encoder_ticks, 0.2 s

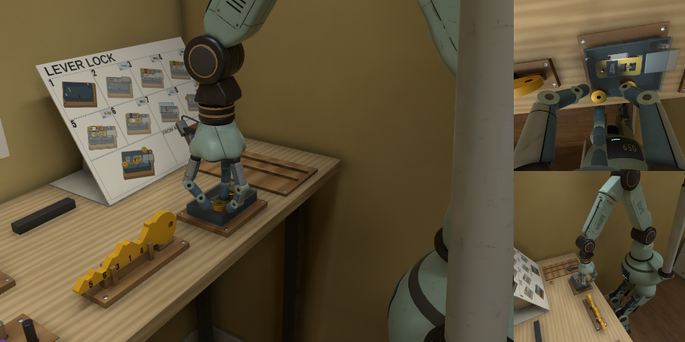R joints -19 19 121 -5 32 137, 373 136 58, 1 0 -100, -41 -91 -1, 35, tips 0 -26 147, 22 12 147, -23 13 147. Torso joints 278. Base. Camera -184 575 442, 66 -63 -42, -69 -72 0
1830,2268,3425,1996,2413,3609,35,0,-26,147,22,12,147,-23,13,147,278,0,0,2048

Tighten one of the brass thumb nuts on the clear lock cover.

1830,2267,3427,1999,2413,3305,35,0,-25,146,22,12,147,-23,13,147,278,0,0,2048
